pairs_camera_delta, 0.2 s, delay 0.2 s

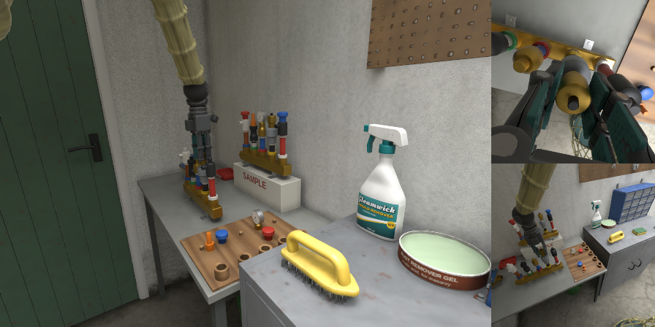R -159 -33 925, 4 96 27, 52 21 -83, 31. Camera 449, -4 -96 -28

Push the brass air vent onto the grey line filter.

position x=+2 y=+27 z=+7 rotation rx=+0.1 ry=+0.0 rz=+0.0 grip=-31
